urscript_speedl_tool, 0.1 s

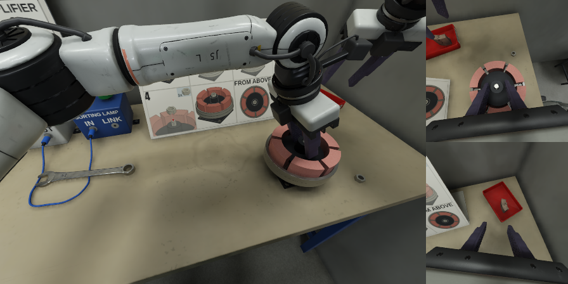R 338 216 445, 8 90 43, 98 0 -18, 60. L 212 294 279, 44 89 13, 28 0 -96, 44. Base. Head -3 46. Camera 1227, 0 72 70, 100 0 0

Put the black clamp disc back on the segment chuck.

speedl(in_tool([0.000, 0.000, 0.000, 0.00, 0.00, 0.00]), a=5) # right
rq_move(136) # right
speedl(in_tool([0.000, 0.000, 0.000, 0.00, 0.00, 0.00]), a=5) # left
rq_move(147) # left
set_base([0.000, 0.000, 0.00])
set_head([0.00, 0.00])
